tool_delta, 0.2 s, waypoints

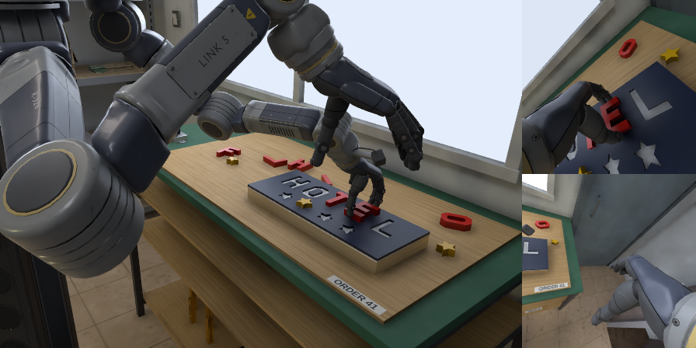R 136 200 540, 7 99 7, 100 -7 -4, 96, tips 15 -12 123, 21 106 124, 4 106 125, -13 107 122, -28 104 102. L 247 466 915, -1 100 1, -79 0 -61, 65, tips 14 -3 125, 24 -83 125, 6 -83 125, -10 -43 56, -22 -42 51. Base. Camera 533, 1 39 92, 100 -1 0

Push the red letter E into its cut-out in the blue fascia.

R500500500500500500500 L500501504500500500485t501482499i499509499m500508498r500500500l500500500 B500500500
